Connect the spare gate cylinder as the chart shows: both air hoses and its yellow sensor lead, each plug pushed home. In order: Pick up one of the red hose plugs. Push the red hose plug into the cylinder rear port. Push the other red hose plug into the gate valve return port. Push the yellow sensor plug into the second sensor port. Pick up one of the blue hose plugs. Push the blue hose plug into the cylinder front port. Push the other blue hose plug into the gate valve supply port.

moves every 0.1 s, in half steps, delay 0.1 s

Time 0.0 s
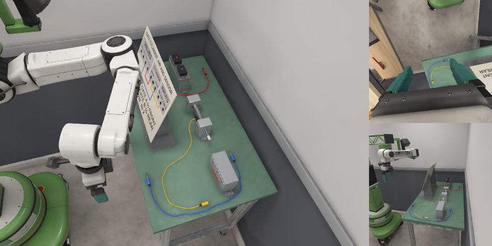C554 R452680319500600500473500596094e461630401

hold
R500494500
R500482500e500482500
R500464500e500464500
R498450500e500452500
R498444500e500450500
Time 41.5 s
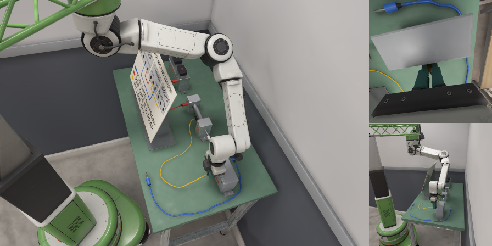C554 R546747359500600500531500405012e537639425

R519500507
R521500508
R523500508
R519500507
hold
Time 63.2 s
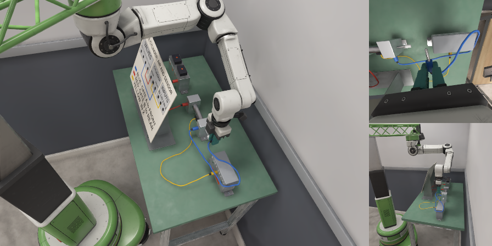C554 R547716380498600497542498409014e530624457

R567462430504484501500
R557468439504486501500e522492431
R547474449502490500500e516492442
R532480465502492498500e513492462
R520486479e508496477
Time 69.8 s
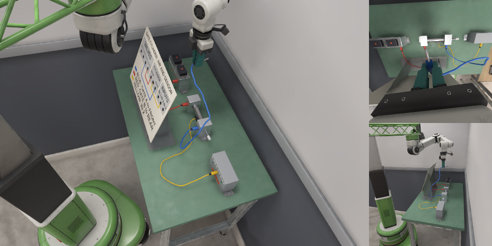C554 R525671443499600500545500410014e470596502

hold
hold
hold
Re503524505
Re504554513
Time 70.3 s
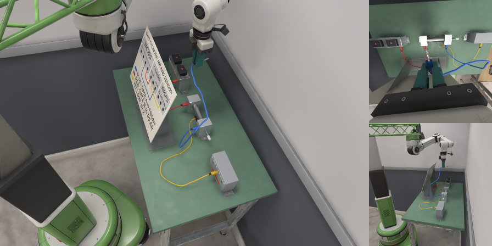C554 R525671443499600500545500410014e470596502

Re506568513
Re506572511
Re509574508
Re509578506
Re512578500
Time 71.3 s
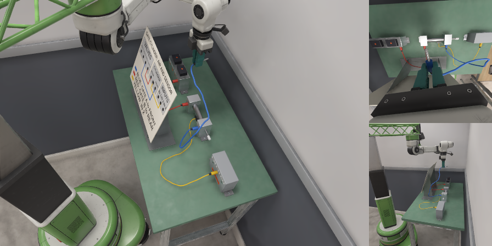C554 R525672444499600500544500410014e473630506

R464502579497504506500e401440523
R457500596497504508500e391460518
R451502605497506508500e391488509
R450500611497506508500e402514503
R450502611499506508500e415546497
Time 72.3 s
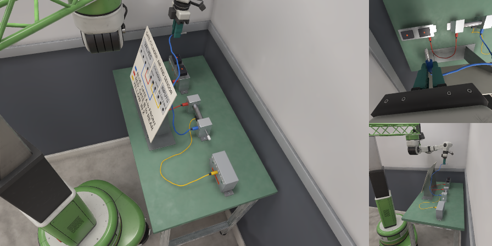C554 R502677493488599495536500407014e429632508

R473612518502504498500e463512490
R477616502e471528489
R480620499501502496500e478554484
R482618497501502496500e479566480
R480618497501502496500e479562478
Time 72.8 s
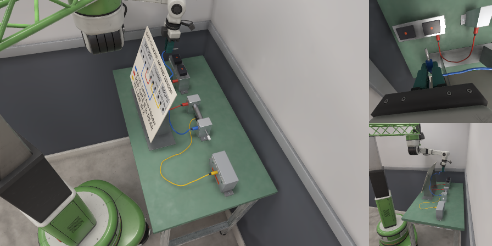C554 R495706499488599496533500406014e420640505

R485618495
R488620498502502498500
R494608499
R496588499
R500562500500500498500
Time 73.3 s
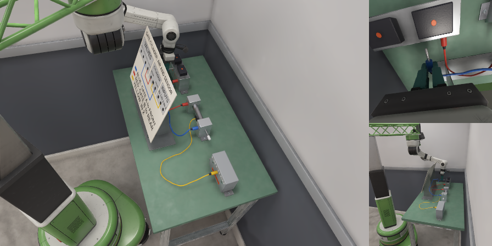C554 R491737498489599497531501405014e418656499

R500538498
R500520500
R500510500
hold
hold
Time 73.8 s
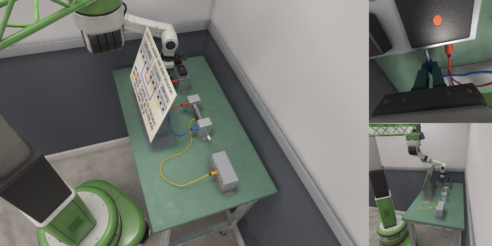C554 R491747498490599497531500405014e419661497

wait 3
R504498501500500502500
R508496503497500506500
R510498504
R511498504
R511498504
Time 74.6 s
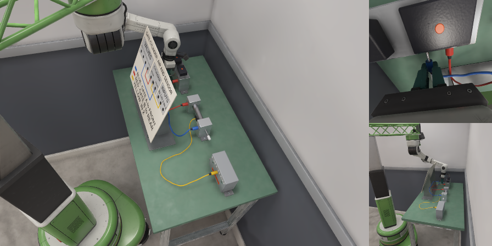C554 R492747499488599496531500405014e422661498

R511500504
R510500502
hold
hold
R500498500
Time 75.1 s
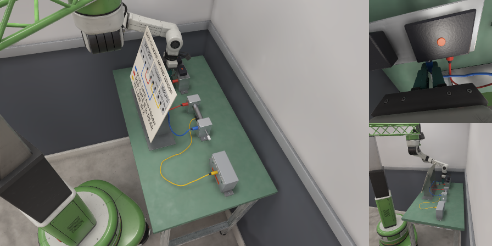C554 R495747499488599496531500405014e424661499

hold
R502498500
R506498501
R510498504500498498500
R511498504
R513498504
R515498505
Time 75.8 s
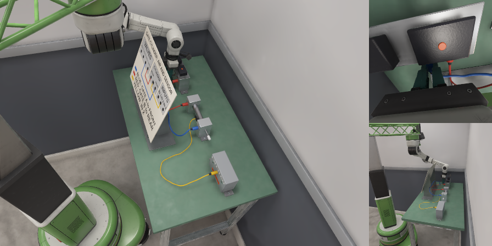C554 R496747500488599495532500405014e425662499

R515498505
R513498504
R517498507
R519498507
R523500508
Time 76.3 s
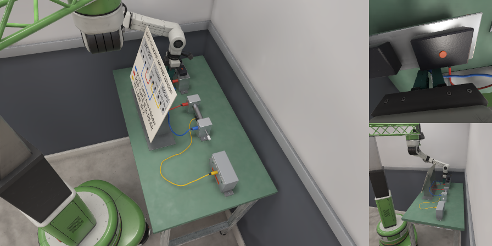C554 R498747500487599495532500405014e428662499

R523500508503500496500
R519500507
R515498505
hold
hold
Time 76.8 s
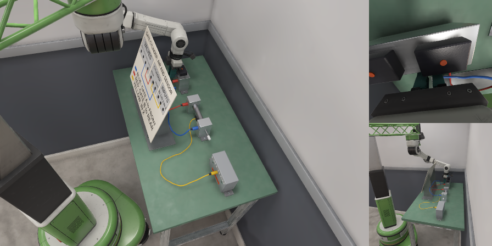C554 R500747501486599495532500405014e430662500

R506500503
R498500500501500496520
R496500499
hold
hold
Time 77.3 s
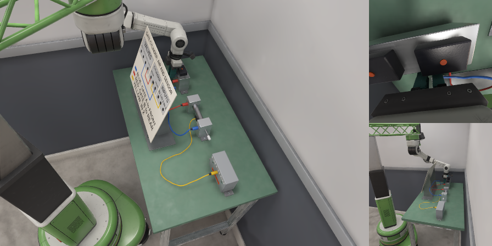C554 R500747501488599495532500405019e429662500

hold
hold
R500496498
R500478498
R500456500
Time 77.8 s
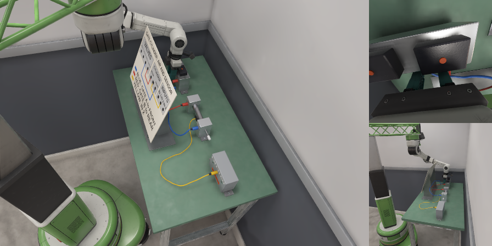C554 R500747501488599496532500405034e429662499

R502430500
R505412495
R508404475503500496500
R514404456503500494500e493454515
R519412436501500492500e502464513
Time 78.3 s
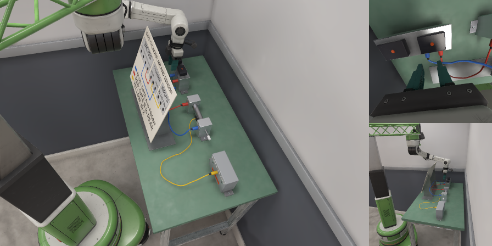C554 R501726498490599497532500405034e426654502

R523424425501500492500
R520444432501500492500
R515462450501500494500
R509480471501500496500
hold
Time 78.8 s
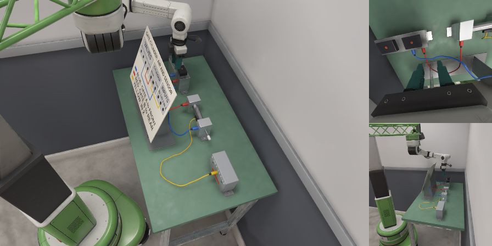C554 R506710482497600499532500405034e428648505

hold
hold
hold
hold
hold
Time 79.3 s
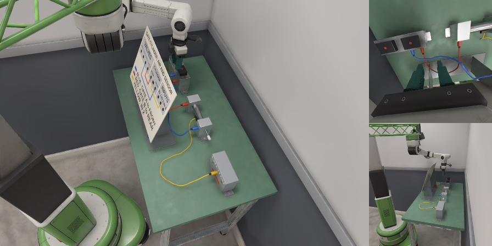C554 R506710482497600499532500405034e429648505

hold
hold
hold
hold
hold
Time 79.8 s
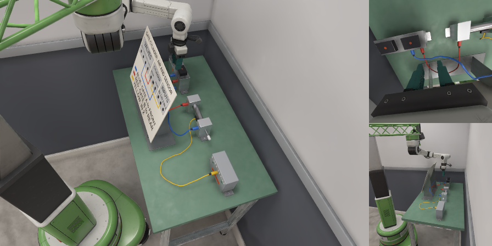C554 R506710482497600499532500405034e429648505

done
